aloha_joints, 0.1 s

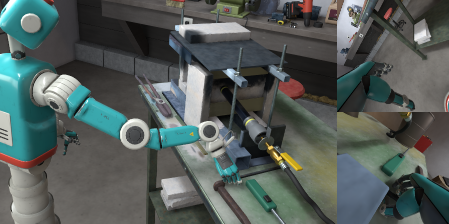R joints 25 57 36 45 -7 -72 88, 194 -619 859, 27 -26 -93, -69 -73 0, 13, tips 11 15 72, 11 47 73, 4 29 49, -6 26 43, -14 26 40. L joints 2 15 -62 121 -30 -89 60, 208 -7 750, 0 0 -100, -100 0 0, 63, tips 10 8 81, 14 -69 82, 3 -70 83, -8 -70 80, -19 -69 68. Torso joints 323. Camera -620 -773 1516, 80 37 -48, 44 -90 5
[0.028, 0.256, -1.091, 2.119, -0.517, -1.548, 1.044, 1.00, 0.010, 0.008, 0.081, 0.014, -0.069, 0.082, 0.003, -0.070, 0.083, -0.008, -0.070, 0.080, -0.019, -0.069, 0.068, 0.431, 0.988, 0.630, 0.785, -0.114, -1.253, 1.534, 0.20, 0.011, 0.015, 0.072, 0.011, 0.047, 0.073, 0.004, 0.029, 0.049, -0.006, 0.026, 0.043, -0.014, 0.026, 0.040, 0.323]

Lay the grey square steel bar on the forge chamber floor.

[0.027, 0.257, -1.090, 2.120, -0.517, -1.548, 1.044, 1.00, 0.010, 0.008, 0.081, 0.014, -0.069, 0.082, 0.003, -0.070, 0.083, -0.008, -0.070, 0.080, -0.019, -0.069, 0.068, 0.430, 0.987, 0.631, 0.785, -0.114, -1.252, 1.535, 0.21, 0.011, 0.015, 0.072, 0.011, 0.047, 0.073, 0.004, 0.029, 0.049, -0.006, 0.026, 0.043, -0.014, 0.025, 0.039, 0.323]
